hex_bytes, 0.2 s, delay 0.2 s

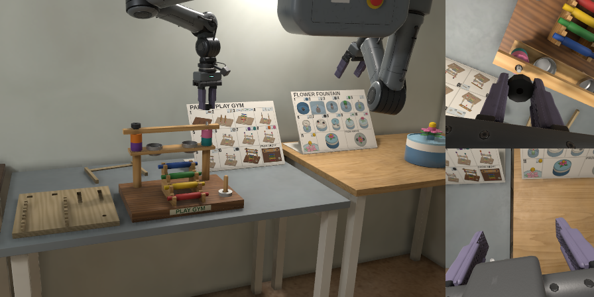R 490 180 1729, -26 87 43, 86 0 52, 94. L -48 298 1592, 1 100 -1, -81 0 -59, 31. Base. Camera 615, 1 28 96, 100 -3 0

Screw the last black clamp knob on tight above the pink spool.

800800800800800800000800800847800800800FED800800800
